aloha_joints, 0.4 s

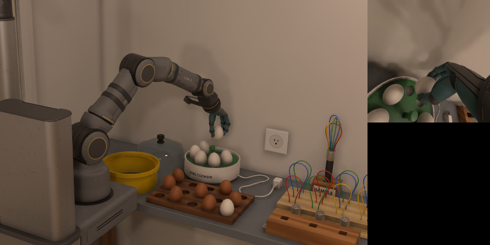R joints 18 39 3 78 -7 27 7, 625 -156 982, -2 0 -100, 95 -31 -1, 35, tips 12 15 104, 17 64 106, 3 62 105. Torso joints 576. Base. Camera -1159 -934 1701, 84 43 -33, 47 -88 3
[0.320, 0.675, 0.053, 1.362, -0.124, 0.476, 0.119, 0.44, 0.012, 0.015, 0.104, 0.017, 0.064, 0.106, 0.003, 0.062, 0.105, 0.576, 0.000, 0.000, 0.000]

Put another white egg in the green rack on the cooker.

[0.310, 0.711, 0.048, 1.352, -0.127, 0.443, 0.128, 0.25, 0.013, 0.026, 0.103, 0.017, 0.056, 0.104, 0.003, 0.059, 0.105, 0.576, 0.000, 0.000, 0.000]
